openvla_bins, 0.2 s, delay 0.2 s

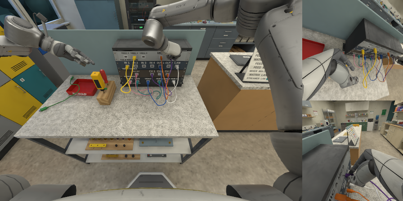R 127 -266 621, 7 10 99, 99 9 -8, 2, tips 16 35 135, 18 57 136, 7 49 67, -11 46 60. L -312 -195 511, 85 51 11, 0 21 -98, 12, tips 15 -31 134, 17 -70 135, 7 -47 80, -11 -43 71. Base. Head 0 48. Camera 1411, 0 -67 -74

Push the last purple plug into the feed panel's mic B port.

128 126 130 128 128 128 0 128 133 125 129 123 124 128 128 128 128 128 128 128 128 128 128 128 128 29 128 128 128 128 128 128 128 128 128 128 128 128 128 128 128 128 128
